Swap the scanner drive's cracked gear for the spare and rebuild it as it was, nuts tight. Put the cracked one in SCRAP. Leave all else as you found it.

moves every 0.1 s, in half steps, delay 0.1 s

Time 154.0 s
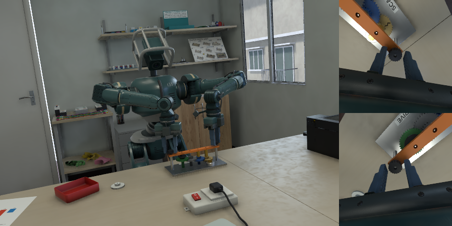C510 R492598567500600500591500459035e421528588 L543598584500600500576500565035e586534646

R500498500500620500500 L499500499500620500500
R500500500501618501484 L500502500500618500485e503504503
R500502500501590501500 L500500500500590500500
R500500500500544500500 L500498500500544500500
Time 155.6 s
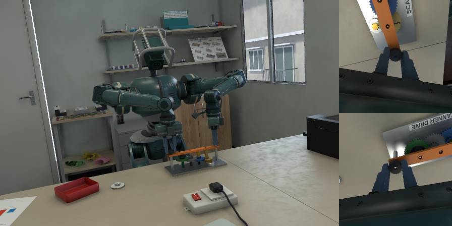C510 R492598567499600500589501546025e420531587 L543598584500600500496500600024e585531645

R499498499501380499500 L501498501500380500500e499488501
R497498500500380497500 L501498501500380500500
R497498500500380497500 L501498501501378499500
R497496500501380499500 L501498501501380499500e496484501
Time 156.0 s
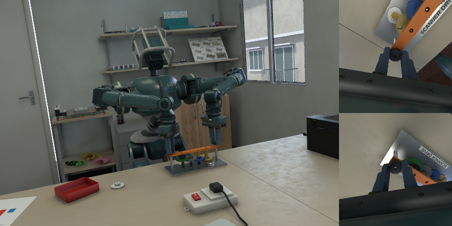C510 R492598567500600500523500597025e419533587 L543598584500600500421500562024e585529645

R499496499500380500500 L500498503500380500500
R499496499500380500500e500500500 L500498503501380499500
R497496497500380500500 L500496503501380499500
R497496497500380500500 L500496503500380500500e494484500
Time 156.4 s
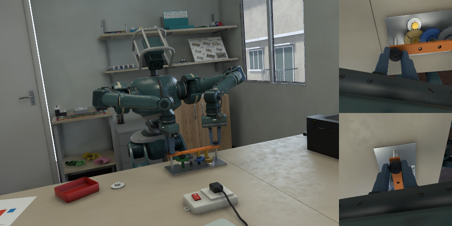C510 R492598568500600500440500580025e419534587 L543598584500600500402500480024e584527645

R497496497501382499500 L500496503500382500500
R497496497501382499500 L500496503500382500500e494484500
R497496497500382500500 L500496503500380500500
R499496496499382499500 L500496503501380499500e492480500
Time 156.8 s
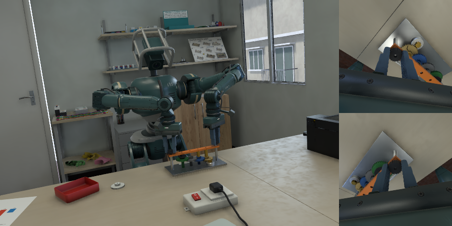C510 R492598568500600501400500508025e419536587 L544598584500600499451500413024e583524645

R499496496499380499500 L500496503501380499500
R499494496499380499500 L500496503500380500500e489476499
R500494497499410499500 L499496501500410500500
R500500497499456499500 L499498501500456500500
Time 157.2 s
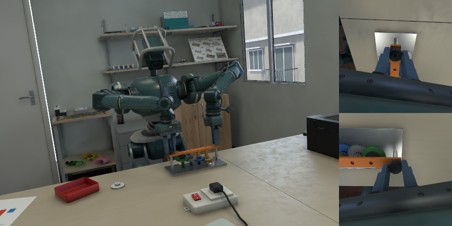C510 R492597567500600500424500435025e419537587 L543597584500600499528499404024e581520645

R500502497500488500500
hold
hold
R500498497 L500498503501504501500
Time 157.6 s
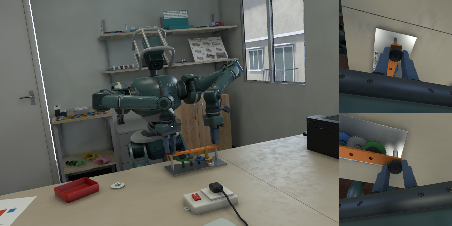C510 R492597567500600501428500430025e419538587 L543597584500600499532499405024e581519645

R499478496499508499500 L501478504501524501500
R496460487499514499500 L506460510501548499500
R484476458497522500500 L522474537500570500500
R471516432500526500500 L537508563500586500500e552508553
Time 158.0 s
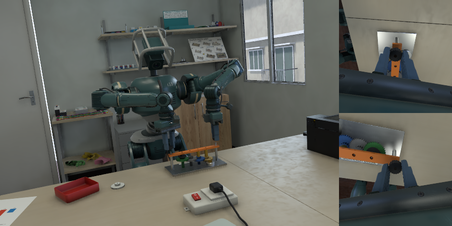C510 R489593562500600500421500439025e418536587 L546592589500600500494500400024e584519649

R465550422501526501500 L545542575500592500500e558520559
R466564423499526501500 L544556573500594500500e551530554
R469570426499526501500 L541566570501594501500e548536554
R470570427499528501500 L540566566501594501500e541536552
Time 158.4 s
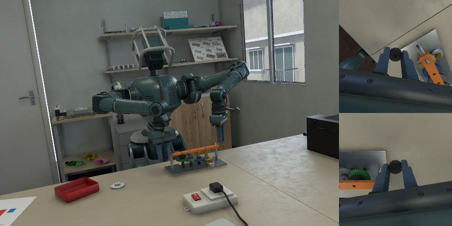C510 R484604547500600501412500453025e419542586 L555603602500600500439500420024e596524661

R472560436499528501500 L531564553500596500500e530532540
R477548451497524500500 L519554537500588500500
R487526471499516499500 L509534519500558500500
R496510490
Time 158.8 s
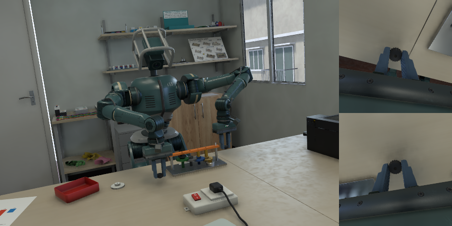C510 R479614537500600500405500468025e423548586 L559614610500600500406500467024e600530667

hold
hold
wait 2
R500508503 L501510499
R500518503 L502520496
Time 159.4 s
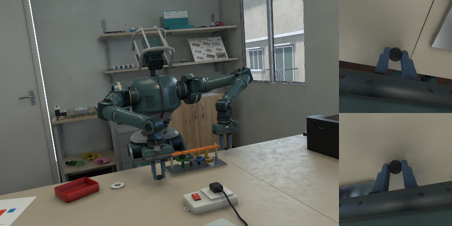C510 R479614537500600500405500469025e423548586 L560614610500600500405500468024e600531667

R500526503 L501526499
R500526500 L500524500
R500518500 L500516500
R500510500500500500513 L500510500500500500515
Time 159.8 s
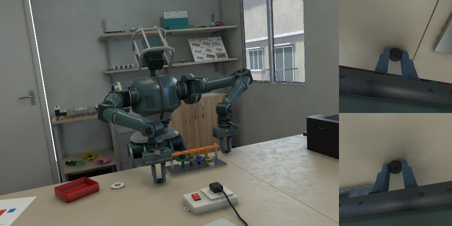C510 R479619537500600500405500469025e424551587 L560619610500600500405500468024e600533665

L500504500
hold
hold
R500498500 L500496500500502500500
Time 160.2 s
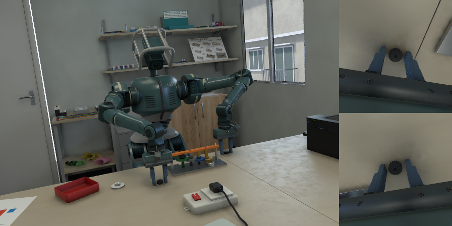C510 R479620537500600500405500469038e424551587 L560620610500600500405500468039e600533665

R500492500 L499476499500510500500
R500484500500502500500 L495452494500520500500
R500474500500516500500 L478434482500540500500
R500468500500534500493 L461428465500558500497e476464470
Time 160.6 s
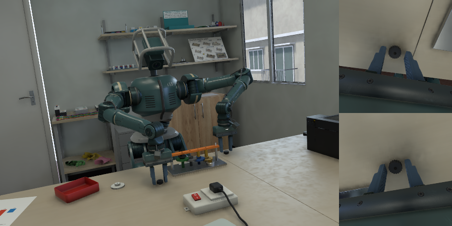C510 R479618537500600500405500470038e423549586 L559613609500600500402500478039e599530666

R501462499500554500500 L443436451500566497500
R501458499499570501500 L430448442499568499500
R500454500499578501500e497468500 L424462439500568500500e474494459
R500454500500578500500 L424470436501568501500e442496429
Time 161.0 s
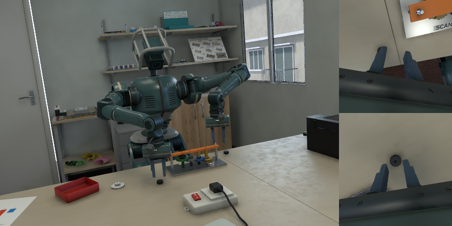C510 R479610537500600500401500512031e423544586 L546600599500600500403500526036e591526654

R500450500500578500500 L422476433501568499500e432492427
R500452500500578500500 L417476432500568500500e427496431
R500458500500580500500 L420478435500568500500e427504439
R501462499500580500500 L426480438500568500500e427508445
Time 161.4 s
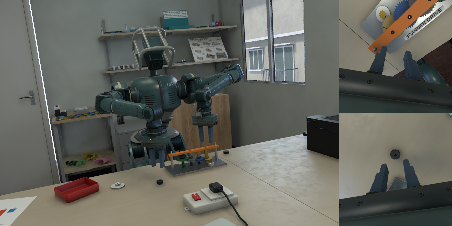C510 R479600537500600500422500563031e422539586 L529595585500600501427500568036e576525639

R500468500500578500500 L436496447499570501500e435514454
R500476500500574500500 L453510459499566501500e452520468
R500488500500548500500 L476514479497542500500
hold
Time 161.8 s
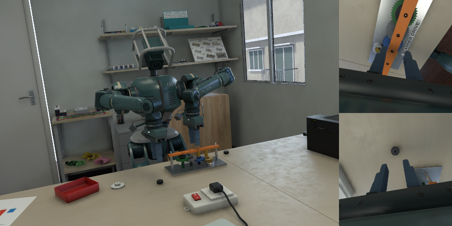C510 R479594537500600500468500595031e422536587 L517595575500600500468500595036e565528632

R501500501 L500500500
hold
hold
hold
L501514499
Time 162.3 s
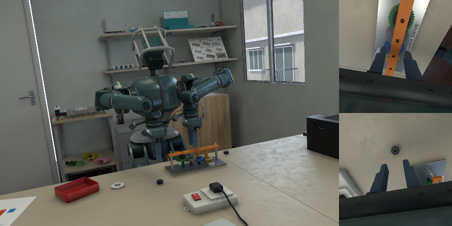C510 R479594537500600500468500595031e422536587 L517595575500600499469501595036e565528632

L501526499500498500500
L500530500
L499522501
L500516500
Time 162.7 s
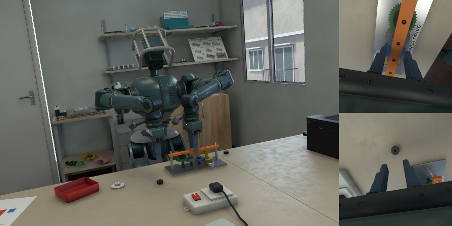C510 R479594537500600500468500595031e422536587 L517600575500600500468500595036e565531631

L500510500
hold
hold
L500500500501500501475
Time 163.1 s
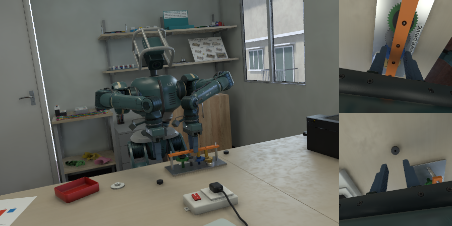C510 R479594537500600500468500595031e422536587 L517601575500600500468500595035e565532631

hold
L501500501500500500500
hold
L500496500
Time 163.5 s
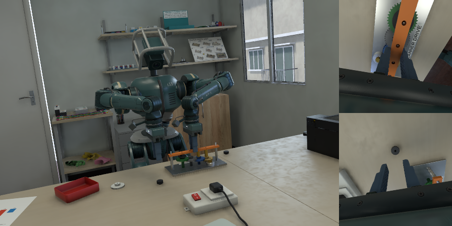C510 R479594537500600500468500595031e422536587 L517601575500600500468500595021e566532631

L501478499
L500454497
L501430499
R503500503 L507422496e495458507
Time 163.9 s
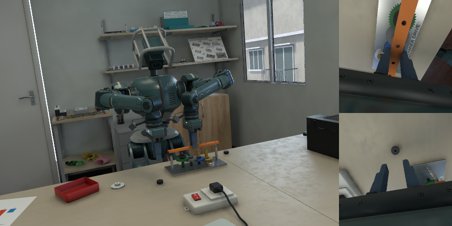C510 R479594537500600500468500595031e422536587 L517593575500600500468500595021e566528632

R513500518 L534454483
R528500537 L560500471
R543502558 L574540466501500499500
R554504572 L573560467
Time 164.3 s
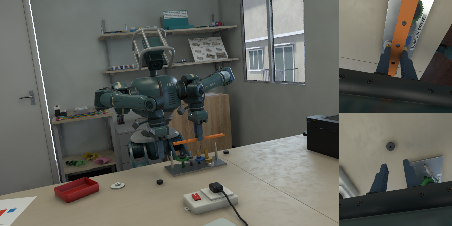C510 R484594544500600500468500595031e422535587 L528590570500600500468500595021e568528633

R559502581 L568568468
R560502583 L568570468
R560502583 L568570468
R556506578 L566568468e493542493
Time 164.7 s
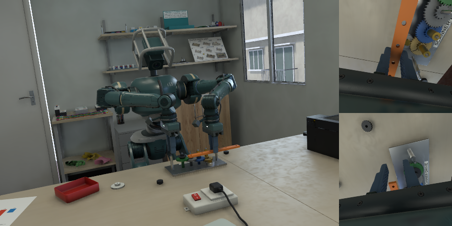C510 R497595561500600499468501595031e426534587 L542604563500600501468499595021e569538632

R546516564 L557558473e491536492
R533526546 L545546478e488528492
R516520524 L526526487e493516495
L509510495500502500500e496506498
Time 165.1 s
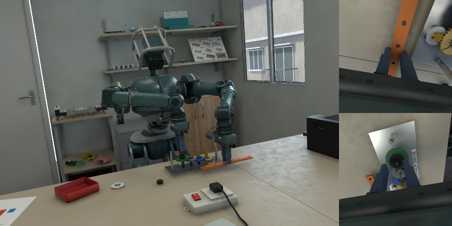C510 R504598572500600499468500595031e430535587 L552614559500600500468500595021e567544631

R500500500 Le499500501
hold
R500502500
R500512500 L499508501500498500500
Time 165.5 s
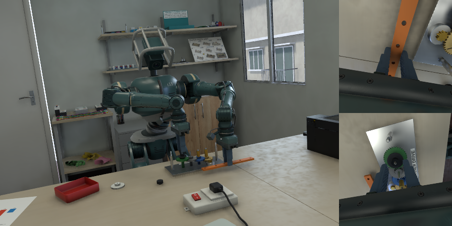C510 R504598572500600500468500595031e430535587 L552614559500600500469500595021e567544631

R499522499500498500500 L497516503
R499524499 L499524501
R501520499 L500524500
R500514500 L499516499
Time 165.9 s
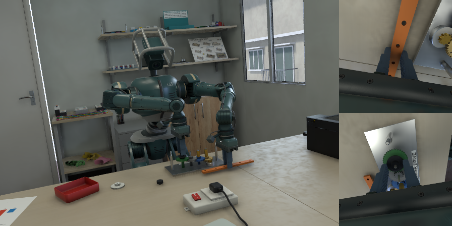C510 R504603571500600500468500595031e431537587 L551619559500600500468500595021e566547631

R500508500 L499508499
hold
R500502500
L501502501
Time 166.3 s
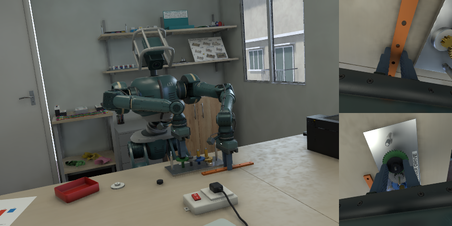C510 R504604571500600500468500595031e431538587 L551619559499600500468500595021e566547630

R500500500500500500481 L501502501500500497515
hold
hold
hold
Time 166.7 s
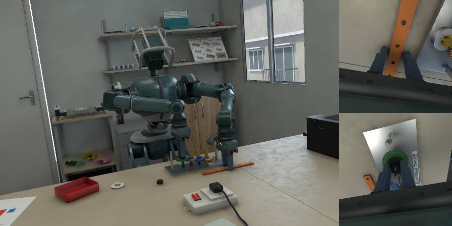C510 R504604571500600500467500595017e431538587 L551620559500600500468500595036e566547631

hold
hold
R500488500501500499494 L500490500
R500466500 L497470500
R496440498 L484448503500500500497
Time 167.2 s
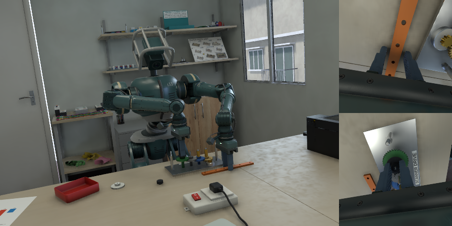C510 R504599571500600500468500595017e430537587 L551616559501600500468500595036e567546631

R485420495 L461436508
R462430488 L440438514
R433464479 L427446517
R415508474501500501500 L418458519e483468493
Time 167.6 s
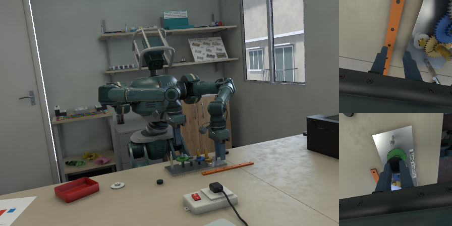C510 R494588568501600500468500595017e423531587 L538604562501600500468500595033e567539631

R411538472 L411468520e478472493
R416556475 L410476522e472478490
R419564476 L411478520500500503500e468478488
R423568477 L410478522
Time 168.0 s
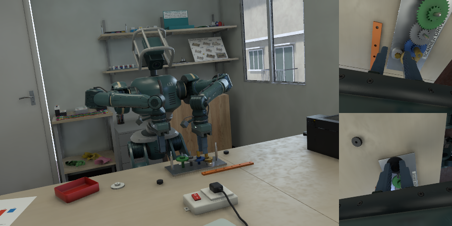C510 R479598563500600500467500595017e408535588 L522599566500600500468500595033e561533629

R426568477 L410480522
R435564481 L420490518
R443556484 L438506515
R462538488 L463516509
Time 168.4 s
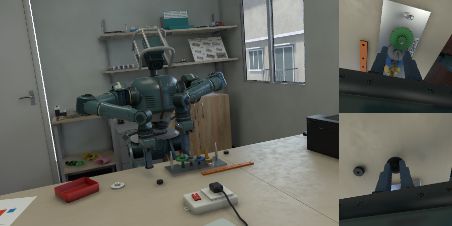C510 R465612559500600501467499595017e398542590 L505597570500600500468500595033e554532626

R483518493 L484510503
hold
hold
R501508501 L501508501
R503518503 L501518501
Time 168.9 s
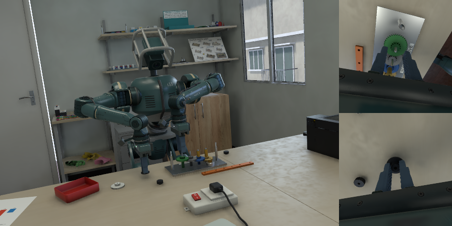C510 R463614558500600500468500595017e396543591 L503599570500600500468500595033e553533626

R500524503 L501534501
R501524501 L501542501
R500518500 L501532501
R500510500 L500516500
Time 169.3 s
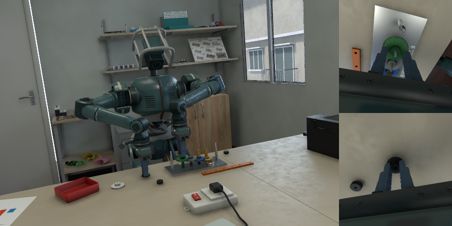C510 R463619559500600501468499595017e397545591 L503606571500600500468500595033e553537625

hold
hold
R500502500500500500514 L500500500500500500482
Re501492499
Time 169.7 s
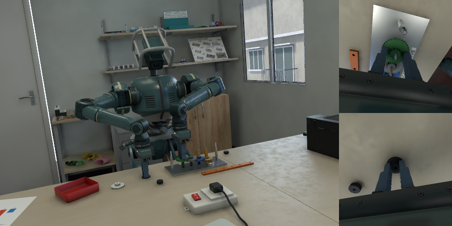C510 R463619559500600500468500595017e397545591 L503607571500600500468500595032e553537625

Le497492500
hold
hold
hold
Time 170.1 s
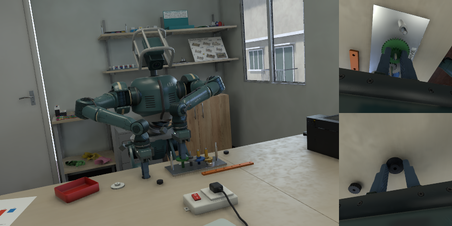C510 R463620559500600500467500595031e397544590 L503606571500600500468500595020e553536625

L500496500500500500494
L500474500
R500496500 L501446499
R501484501 L501422499
R507468502500500500503 L507408502
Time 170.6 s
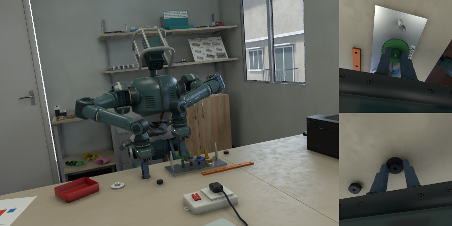C510 R463619559500600500467500595031e397544590 L503599570500600500468500595020e553531626

R525458507 L533410513e529448520
R547458514 L562424525e555452531
R565464519 L589454533e577468541
R574472523 L601482541e586482549
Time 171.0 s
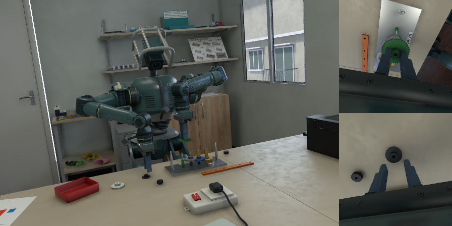C510 R469611561500600500467500595034e403540589 L512582574500600499468500595020e564522633

R577478523 L607502544
R577480523 L605510543
R577482523 L604524541
R578482524 L602536543
